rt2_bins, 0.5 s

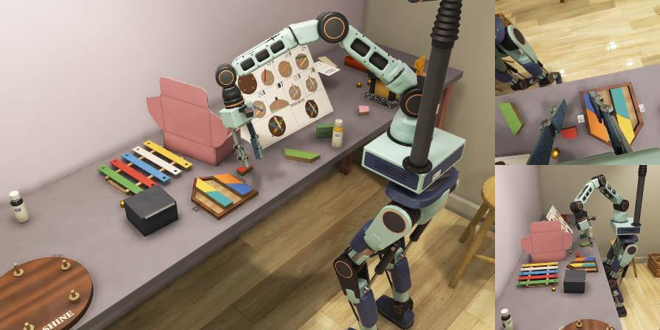R 341 443 140, -36 -2 -93, -6 100 1, 53. Base. Camera -663 1407 1124, 59 -55 -59, -70 -72 -2

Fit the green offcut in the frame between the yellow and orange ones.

0 130 43 135 127 137 163 150 128 128 128
